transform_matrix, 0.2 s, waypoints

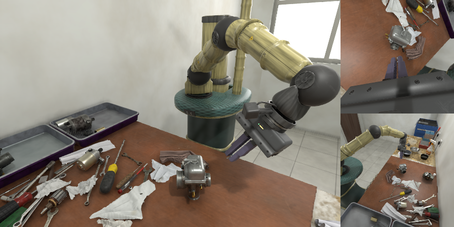R 513 363 141, 15 -55 -82, -34 -81 47, 6. Camera 924 500 437, -71 -57 -41, -61 79 -3
matrix: 0.927 -0.344 0.153 0.513 -0.211 -0.811 -0.546 0.363 0.312 0.474 -0.824 0.141; gripper: 0.006

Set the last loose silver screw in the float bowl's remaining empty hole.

matrix: 0.978 -0.073 0.196 0.516 0.050 -0.828 -0.559 0.363 0.203 0.556 -0.806 0.146; gripper: 0.004
